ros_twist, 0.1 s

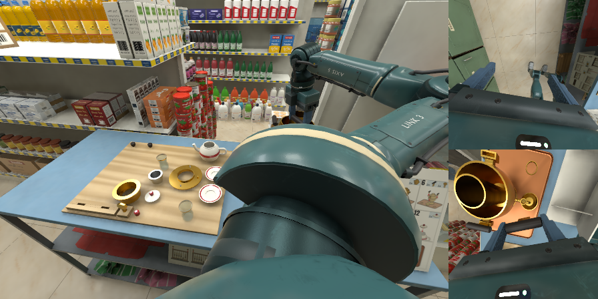R 79 -677 1095, -15 -14 -98, -68 73 0, 69. L 452 369 1133, 0 0 -100, 0 -100 0, 110. Base. Head -63 38. Camera 69 -77 1386, 36 -70 -62, -89 -46 0

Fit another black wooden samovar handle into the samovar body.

right_twist: {linear: {x: -0.153, y: -0.208, z: 0.067}, angular: {x: 0.01, y: -0.07, z: -0.46}}
right_gripper: {position: 0.063}
left_twist: {linear: {x: 0.000, y: 0.000, z: 0.000}, angular: {x: 0.00, y: 0.00, z: 0.00}}
left_gripper: {position: 0.110}
cmd_vel: {linear: {x: 0.000, y: 0.000}, angular: {z: 0.00}}
head: {pan: 0.00, tilt: 0.00}
